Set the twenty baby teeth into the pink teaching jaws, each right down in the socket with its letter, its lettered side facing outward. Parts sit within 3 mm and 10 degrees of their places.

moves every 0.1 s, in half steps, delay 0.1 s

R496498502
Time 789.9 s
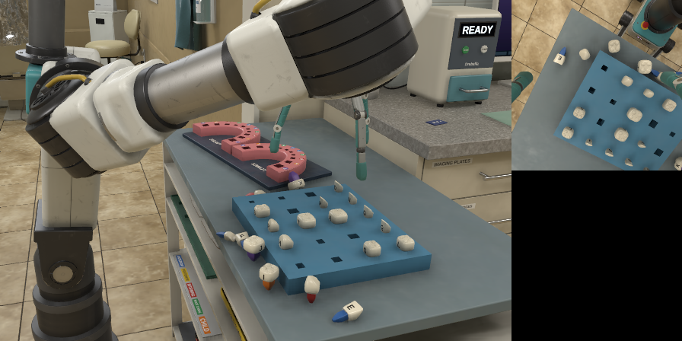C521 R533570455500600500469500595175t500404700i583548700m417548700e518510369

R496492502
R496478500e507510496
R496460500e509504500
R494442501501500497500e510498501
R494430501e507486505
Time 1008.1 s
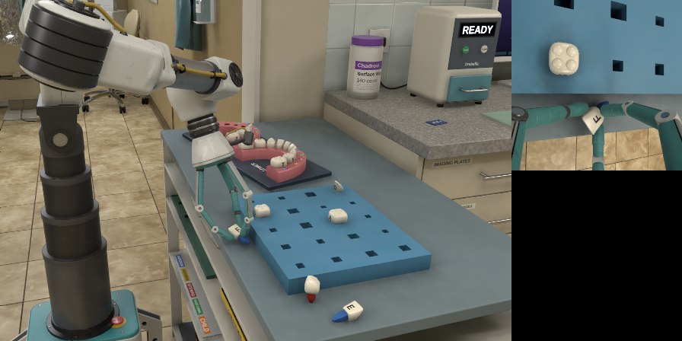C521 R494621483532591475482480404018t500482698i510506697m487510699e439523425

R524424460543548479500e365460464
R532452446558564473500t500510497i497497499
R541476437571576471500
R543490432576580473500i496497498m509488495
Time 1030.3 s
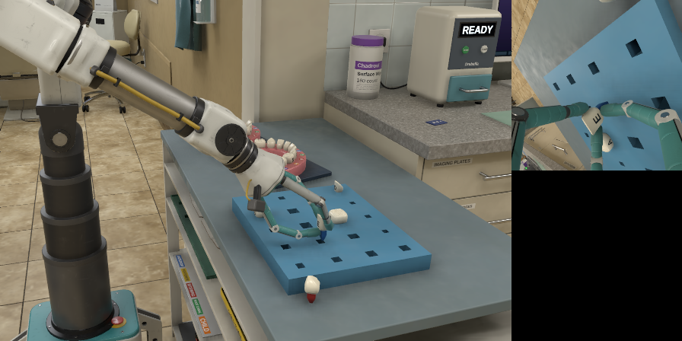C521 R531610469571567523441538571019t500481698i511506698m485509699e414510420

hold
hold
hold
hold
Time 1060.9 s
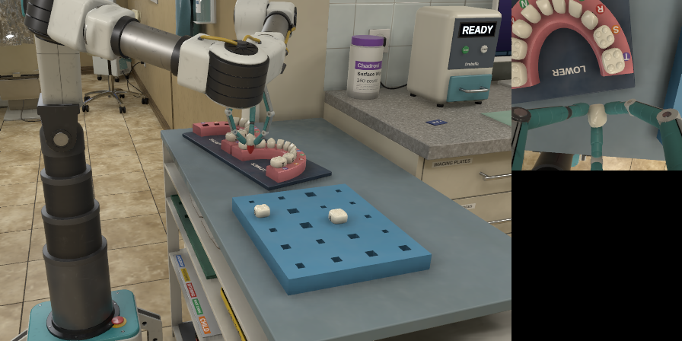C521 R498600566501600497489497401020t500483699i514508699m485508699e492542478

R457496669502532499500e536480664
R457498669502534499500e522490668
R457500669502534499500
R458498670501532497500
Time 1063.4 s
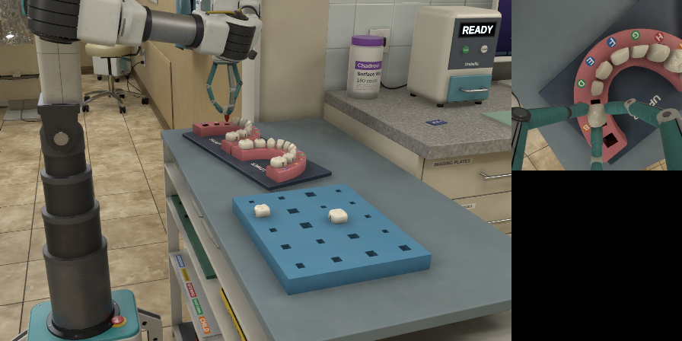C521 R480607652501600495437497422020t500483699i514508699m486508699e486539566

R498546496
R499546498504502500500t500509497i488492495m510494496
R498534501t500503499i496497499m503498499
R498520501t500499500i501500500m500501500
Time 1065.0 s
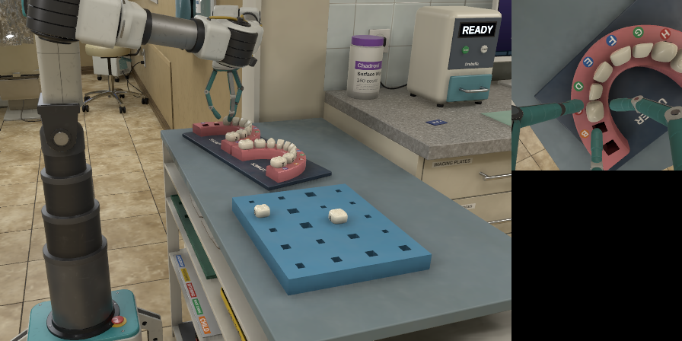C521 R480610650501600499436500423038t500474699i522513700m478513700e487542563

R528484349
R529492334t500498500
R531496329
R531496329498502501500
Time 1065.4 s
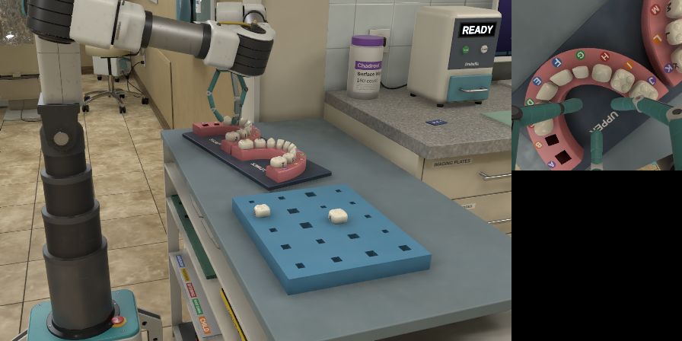C521 R484607627502600499436501423042t500472700i524514700m476514700e495543543

R531498329
R529498330
R529498330
R529498330499502503500
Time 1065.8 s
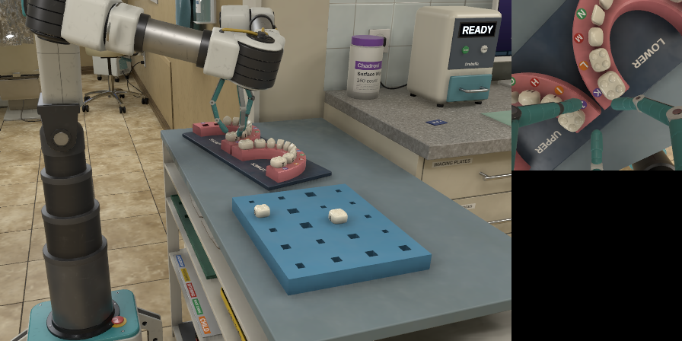C521 R489607600502600499436501424042t500472699i524514700m476514700e499544516

R529498330
R529498330
R529498330
R531496329
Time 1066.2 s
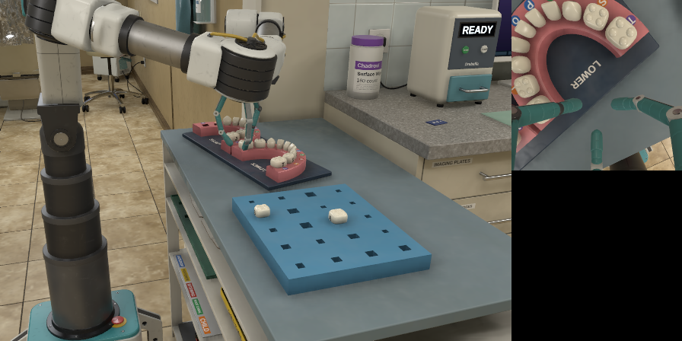C521 R494607569501600500435500424042t500472699i524514700m476514700e493542481

R531498329
R529498330
R529498330500502500500
R530496332
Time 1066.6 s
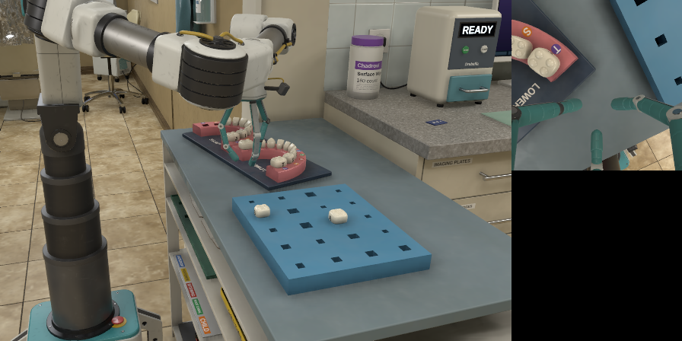C521 R498607542501600500435500424042t500472699i524514700m476514700e479537456

R529496330
R529496334
R527496340
R524498360498502501500
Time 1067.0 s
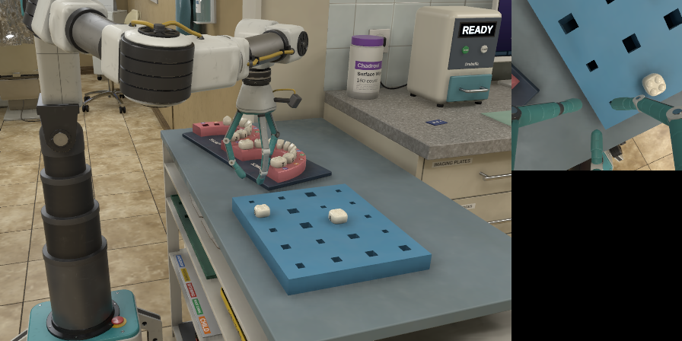C521 R502607518500600500434501425042t500472699i524514700m476514700e465532441

R519496388
R513498423
R507496458
hold
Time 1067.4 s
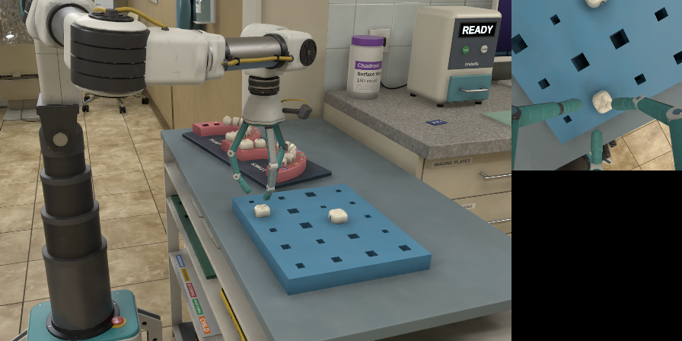C521 R505607500500600500434500425042t500472699i524514700m476514700e451527431

hold
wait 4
R497498504
R498498505
hold
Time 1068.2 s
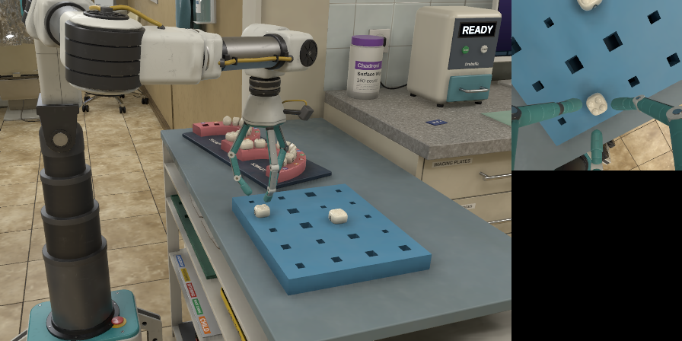C521 R505607499500600500434500425042t500472699i524514700m476514700e450526430

hold
hold
hold
R496516500
R496534500
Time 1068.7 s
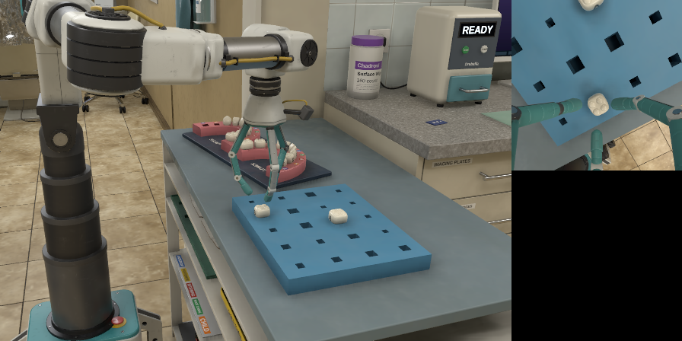C521 R506607499500600500434500425042t500472699i524514700m476514700e450526431

R496548500
R497550499t500502500i497499500m503498500
R498538501t500504500i495498500m505497500
R497526499t500504500i495497500
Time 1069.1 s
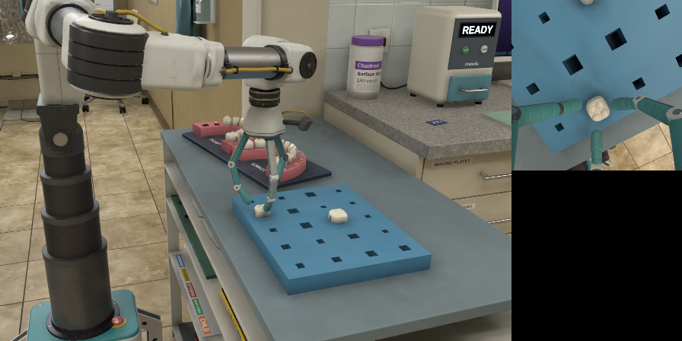C521 R505613499500600500434500425042t500472699i524514700m477513700e451527431

Rt500504500i496497500m505497500
Rt500504500i496497500m505497500
Rt500504500i495497500m505497500
Rt500500501i499500500m501500500
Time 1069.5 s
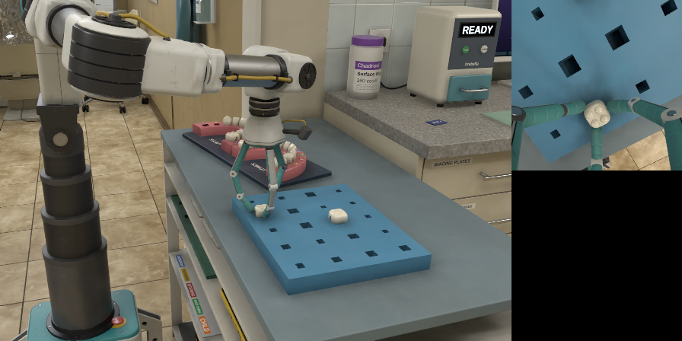C521 R505617499500600500434500425028t500478700i518510700m483510700e451528431

Rt500504499i494497498m507496498
Rt500509497i488493495m512493495
R496486502t500511496i486492495m514492494
R497460504
R497430511500504500500m513492495
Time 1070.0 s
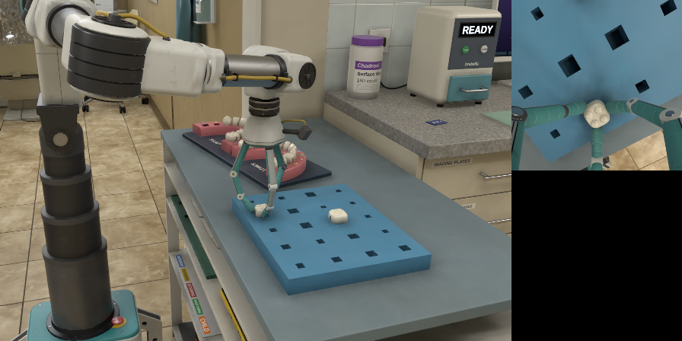C521 R505616499500600500434500425026t500479699i517509699m484510699e451528431

R492406527500508500500
R484410559500518500500
R474434603500532500500e557512535
R466464639500544500500e587526560
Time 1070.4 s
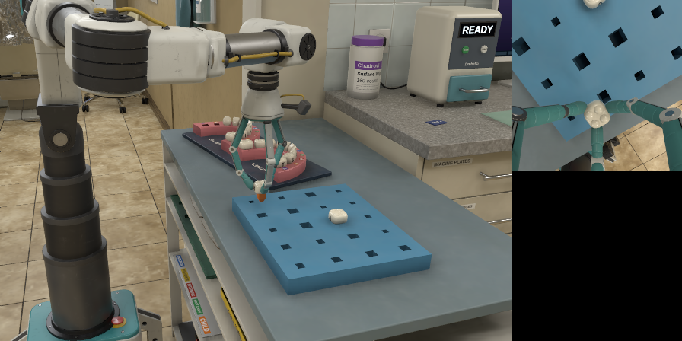C521 R504603504500600500429500429026t500480699i517509699m485510699e452527431

R459484661500550500500e605532582
R457494669500554500500e611536597
R455496670500554500500m512491496
R455496670500556500500i486493495m513490495
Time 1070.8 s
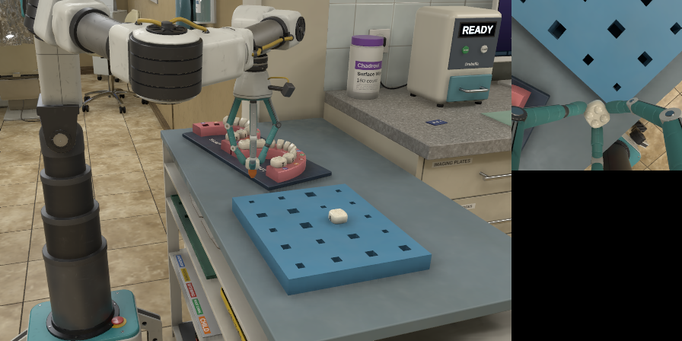C521 R498601532500600500411500454026t500480699i517509699m485510699e473533448

R455498670500556500500t500511497i485492495m514489495
R455498670500556500500
R455498670502554499500m515490494
R455498670502554499500
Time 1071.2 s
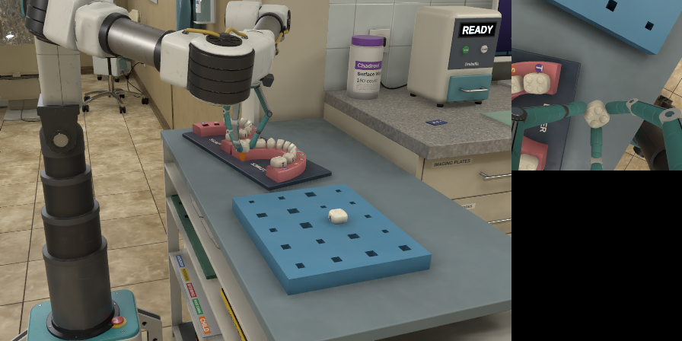C521 R493601555500600499402500478025t500479699i516509699m484509699e486538465

R455498670502554499500
R455498670502556499500
R455498670502556499500e528510671
R455498670502556499500e521486666
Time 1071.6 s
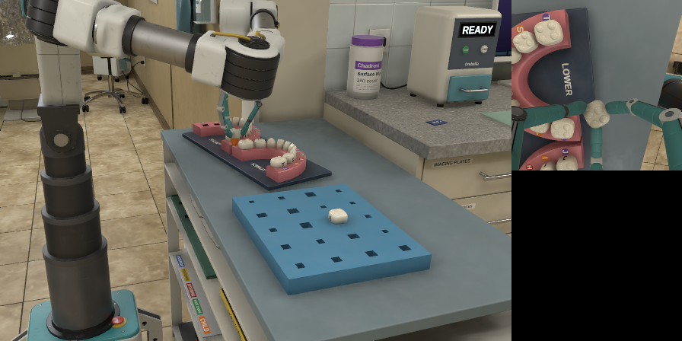C521 R488601582500600500400500508025t500479699i516509699m484509699e497543493

R455498670502554499500e510476667
R455498670502554499500e498480665
R455498670503554501500
R455496670503554501500i486491495
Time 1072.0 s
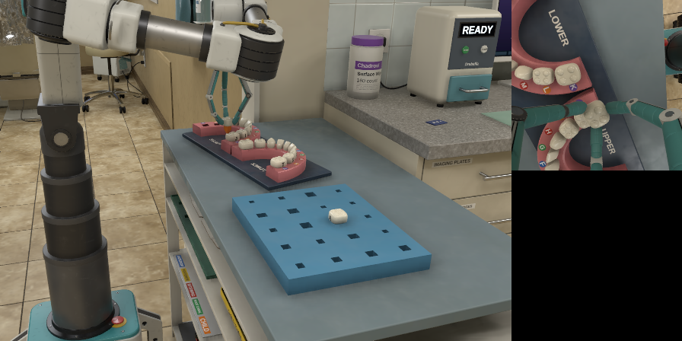C521 R482601609500600500407500537025t500479699i516509699m484509699e500540520

R456498667502554499500
R457500664502554499500
R457502657502552499500
R464512631502544499500
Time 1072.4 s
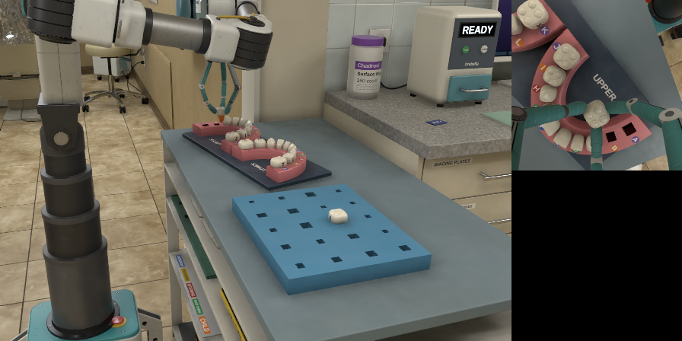C521 R476601636500600500422500563025t500479699i516509699m484509699e495540547

R475528593502530499500
R485534551502518499500
R492526523
hold
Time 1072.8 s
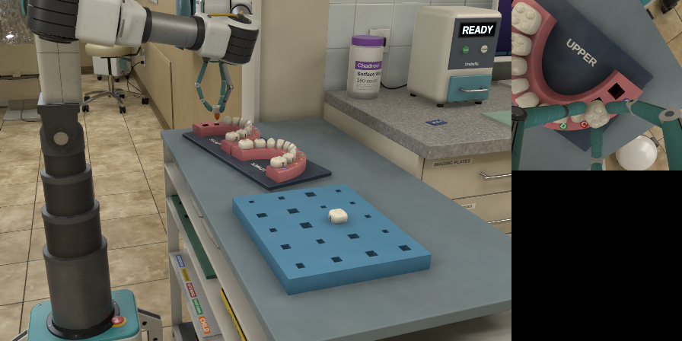C521 R472606651500600500434500575025t500479699i516509699m484509699e487541563

hold
hold
hold
hold
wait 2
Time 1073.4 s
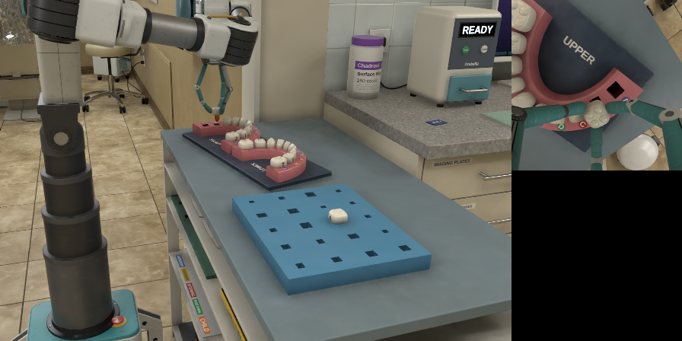C521 R472606651500600500435500576025t500479699i516509699m484509699e487541563

R499498498
hold
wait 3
R496510502
R496522505i487490495
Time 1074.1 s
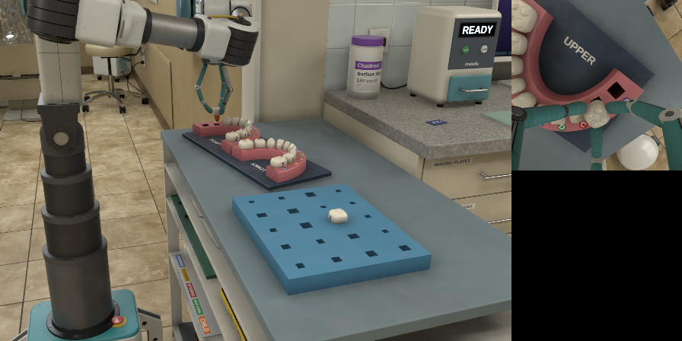C521 R472606651500600501435500576025t500479699i516509699m484509699e487541563

R496532505
R496532505
R496532502t500509498i488493496m512491496
R498530501t500506499i493496498m507494498
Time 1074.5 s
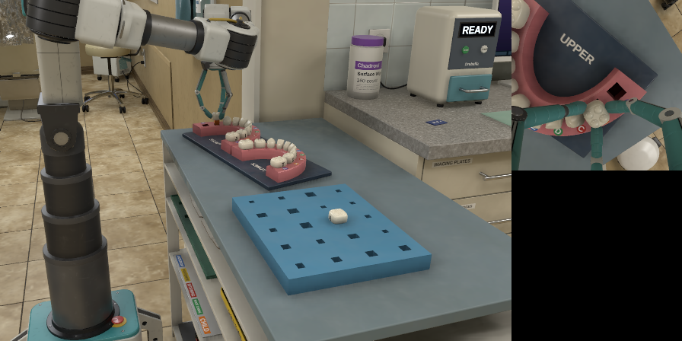C521 R472611652500600500435500576025t500479699i517509699m484509699e486543563

R498524501t500502499i498499499m503498499
R498514501t500500499i501500500m500501500
Rt500499500i501500500m499501500
Rt500499500i501501500m498501500
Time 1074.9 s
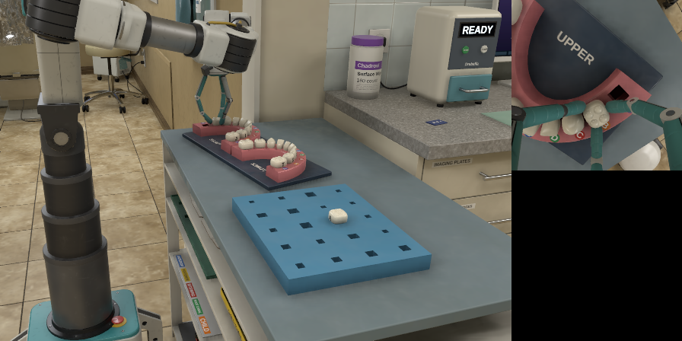C521 R472615652500600500435500576028t500478699i518509699m483510700e486545563

Rt500498500i502501500
Rt500495500i506503500m494503500
Rt500495500i505503500m494503500
Rt500497501i504503500m495503500
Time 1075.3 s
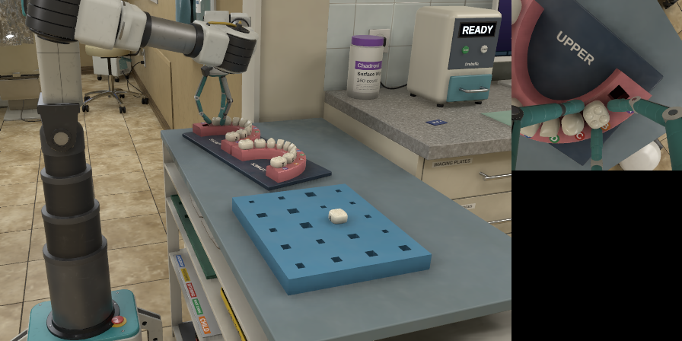C521 R472615652500600501435500576039t500473699i523512699m478513700e486545563

hold
R497486499
R497464499497498499500
R509450479499492498500
R526452443499480498500
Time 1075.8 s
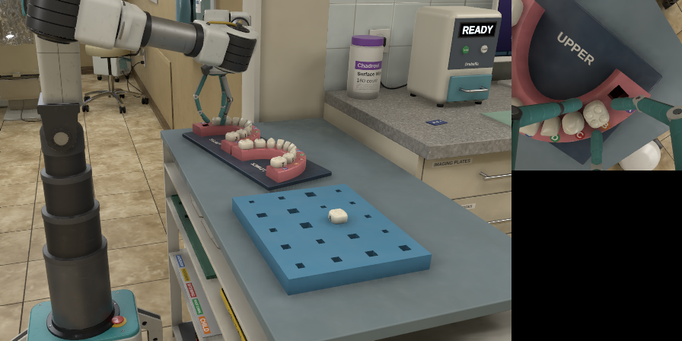C521 R472613651500600500434500576043t500472700i524513699m476514700e486545563

R546466400500470500500t500498500i502502500m498501500
R561480369498462501500
R568490357498456501500m498501500
R570496351498454501500
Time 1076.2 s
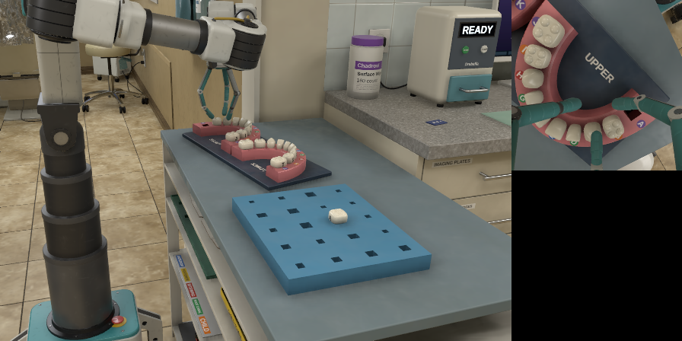C521 R478607639500600500425500566046t500471700i525515699m475515700e493542552

R569498349498452501500
R569498349498452501500
R570498351498452501500
R568498352498454501500
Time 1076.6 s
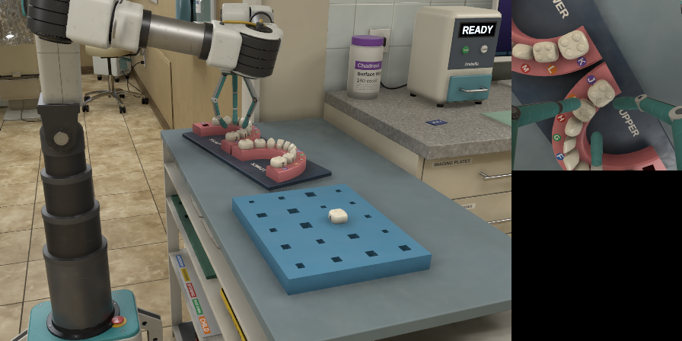C521 R489607615500600500411500545047t500470700i526515699m474515700e499541527

R570498351498454501500
R570498351500454500500
R570498351500452500500
R568498352499452498500
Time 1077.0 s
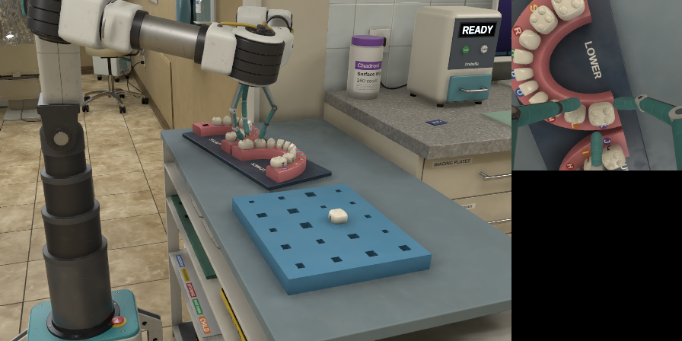C521 R501607588500600501402500517047t500470700i526515699m474515700e498539496

R570496351497452499500
R570496351497454499500
R571496353498454501500
R570498351500452500500
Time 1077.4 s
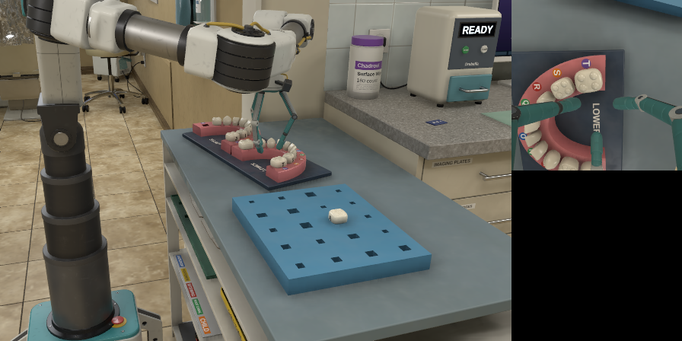C521 R511607567500600500400500495047t500470700i526515699m474515700e494537480

R570498351500452500500
R570498351499452498500
R570496351499452498500
R570496351499452498500
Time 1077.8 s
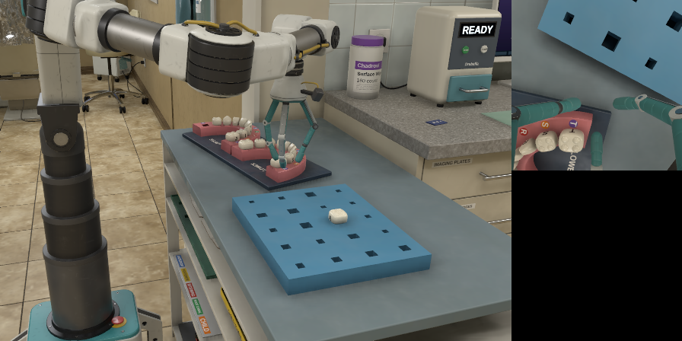C521 R521607543500600500405500469047t500470700i526515699m474515700e484534462

R570496351499452498500
R570496351497452499500
R567498355497454499500
R566498360499456498500
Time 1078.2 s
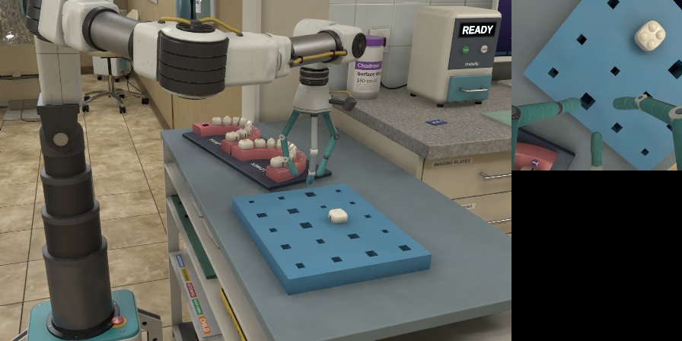C521 R534607516500600500418500443047t500470700i526515699m474515700e474531449

R556498377500462500500
R544496401499468498500
R528496435499478498500
R515496465
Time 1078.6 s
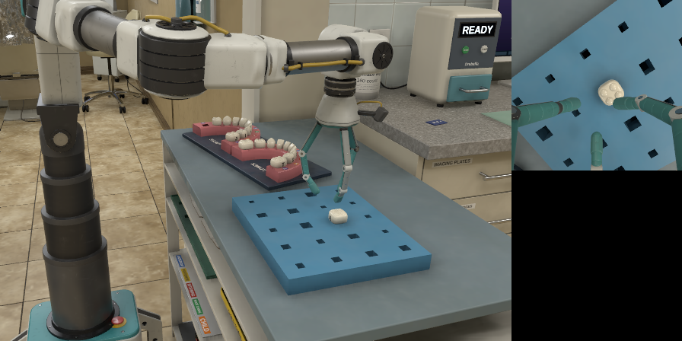C521 R542607498500600500430500429047t500470700i526515699m474515700e470530445

hold
hold
hold
hold
hold
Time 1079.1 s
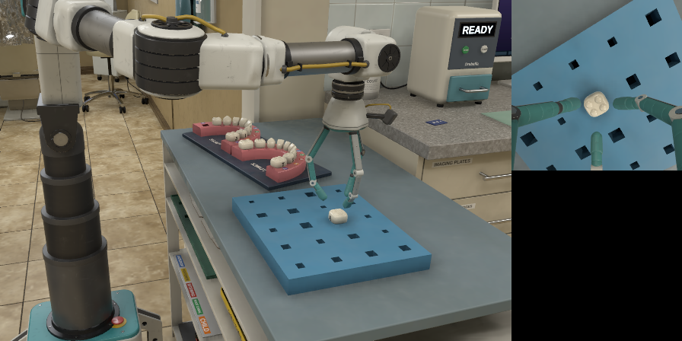C521 R544607493500600500434500425047t500470700i526515699m474515700e469530444

hold
R497498504
hold
R497496504
hold
R496496502
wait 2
R498516501e504500503
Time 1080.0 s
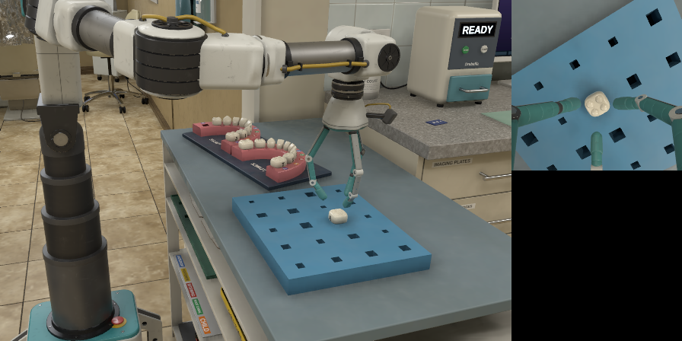C521 R544607494500600500434500425047t500470700i526515699m474515700e469530444

R498534501
R498548501
R499550503t500504500i498498500m503499500
R496540502t500506500i496497500m505497500
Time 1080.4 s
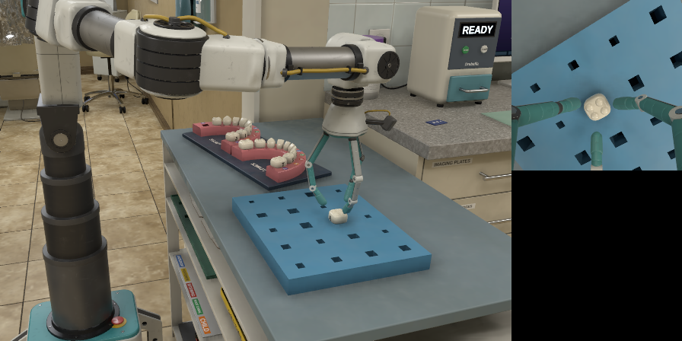C521 R544612494500600500434500425047t500470700i526515699m474515700e470531445

R496526502t500506500
Rt500506500i496498500m505497500
Rt500506500i496498500m505497500
R498498501t500506500i496498500m505497500
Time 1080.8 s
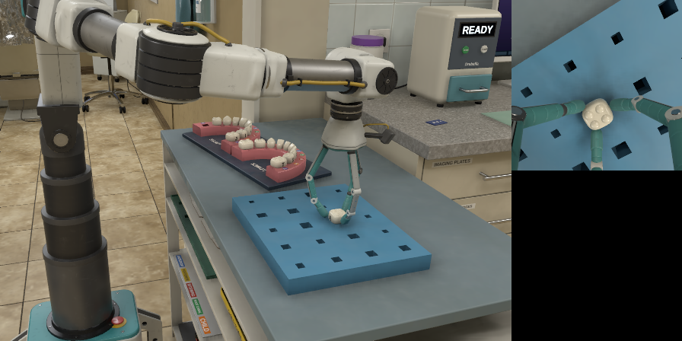C521 R544617494500600500434500425036t500477700i522513699m479512700e470532445

Rt500503499i497498499m503498499
Rt500507497i491495497m509494496
Rt500511496i485491495m515491494
R496484502t500513496i484491495m517490494
R496460502i485491495
R495430507
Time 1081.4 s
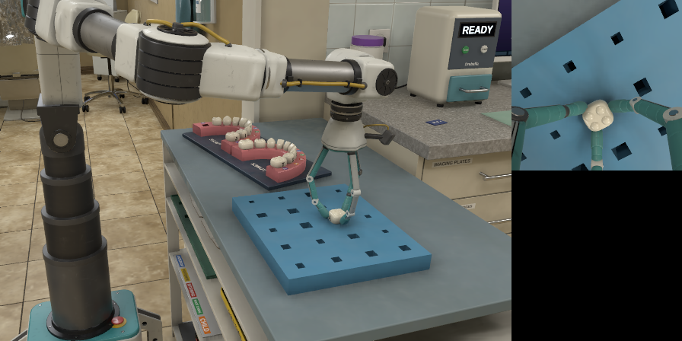C521 R544616494500600500434500425030t500480699i520511699m481511699e470532445

R489406517500504500500
R474406544500512500500
R453428582500522500500
R435458615499530503500
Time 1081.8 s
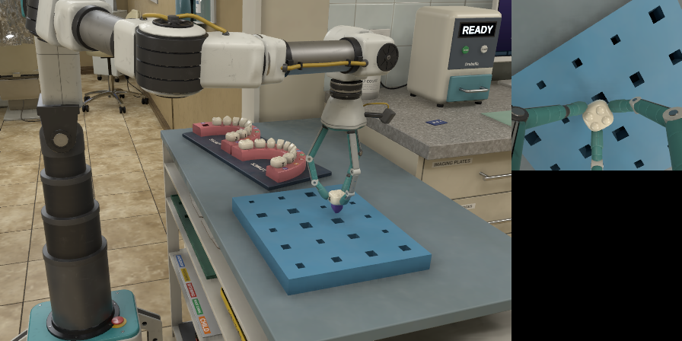C521 R542603497501600500431501428030t500480699i520511699m481511699e470529445

R424480637499536503500e530504531
R418490644501540502500e538504541
R416494647500540500500
R416496647500540500500
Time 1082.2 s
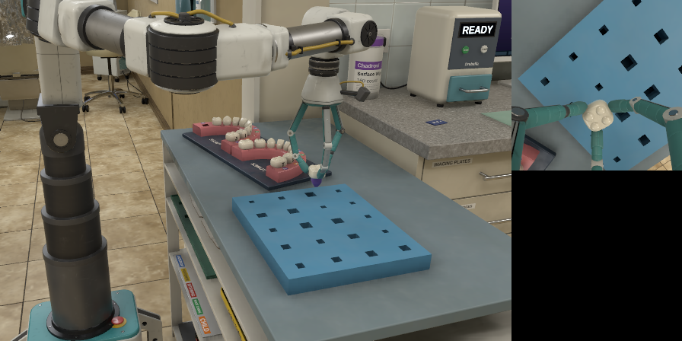C521 R533600515500600500420500440030t500480699i520511699m481511699e474529449

R416498647500540500500
R416498647501542502500
R414498648501542502500
R414498648501542502500
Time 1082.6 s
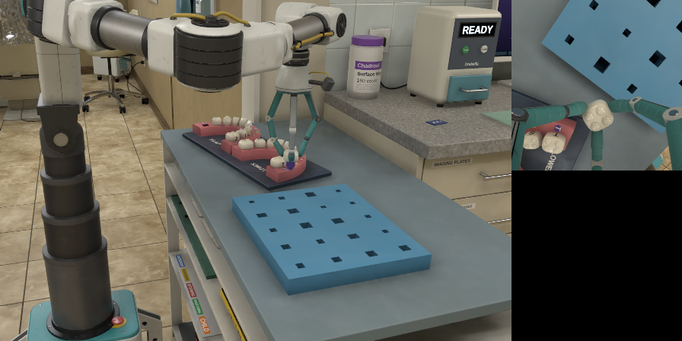C521 R519600542500600500408500461030t500480699i520511699m481511699e485532463

R416498647500540500500e554514605
R416498647500540500500e551514616
R415498646500540500500e546510623
R415498646501542502500
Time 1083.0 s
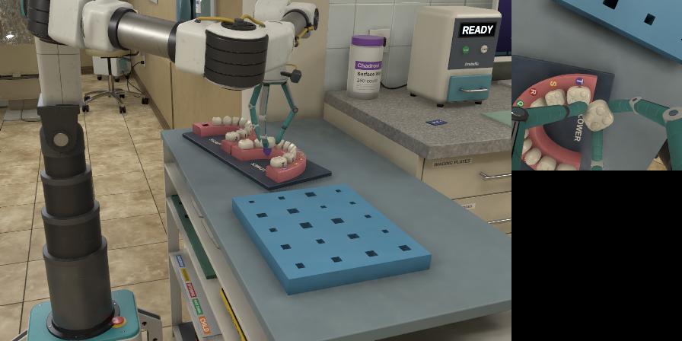C521 R508600562500600500402500480030t500480699i520511699m481511699e493534476

R416498647503542501500
R416498647503542501500i485493495m515489494
R416498647502540499500
R415498646500540500500
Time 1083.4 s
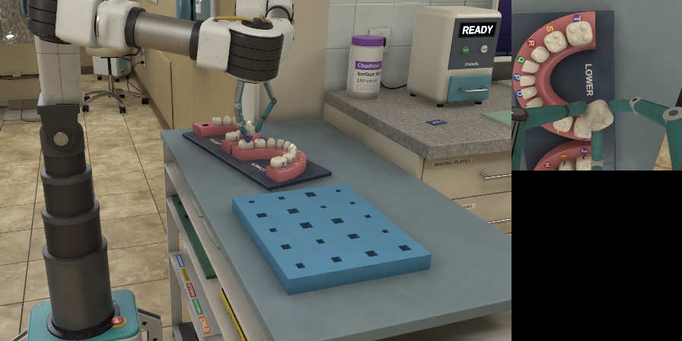C521 R496600586499600500400499502030t500480699i519512699m481511699e499536498

R415498646500540500500
R416498647500542500500
R416498647500542500500
R416498647502542499500i486491495m516491494
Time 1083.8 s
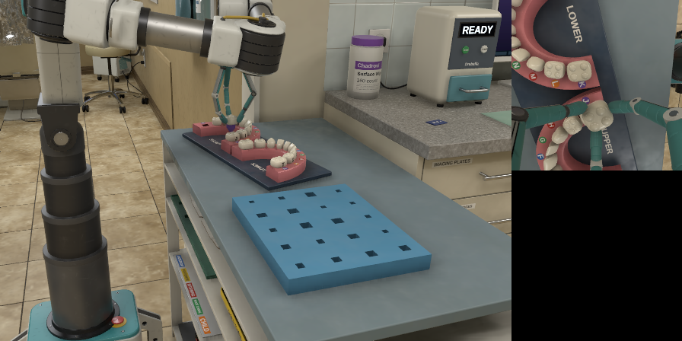C521 R484600609499600500403499524030t500480699i519512699m480511699e500537523

R416498647502540499500
R417500642502538499500
R421504636502536499500
R434516610502530499500
